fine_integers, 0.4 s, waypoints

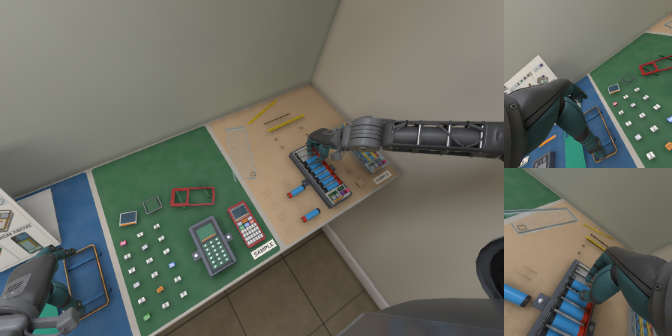R 403 -373 875, -10 0 -100, 100 0 -10, 10, tips 15 29 125, 16 65 126, 7 43 69, -11 42 60. L 368 313 980, 0 1 -100, -100 0 0, 96, tips 15 12 123, 21 -106 124, 4 -106 125, -13 -107 122. Base. Camera 184 50 1499, 39 -30 -87, -51 -86 7
40268,-37284,87503,-21740,-21687,1029,1025,1549,2866,12503,1561,6478,12560,668,4304,6861,-1073,4174,6024,36802,31263,98004,-22166,22179,51,9600,1505,1198,12309,2111,-10565,12424,396,-10618,12530,-1256,-10690,12154,0,0,0

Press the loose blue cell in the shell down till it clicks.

40198,-37307,87522,-21987,-21943,532,293,1454,3382,12451,1565,5982,12561,615,4332,7481,-972,4074,6524,36780,31236,97997,-22213,22217,2,9600,1504,1197,12309,2111,-10565,12424,396,-10618,12530,-1256,-10690,12154,1,-58,-1
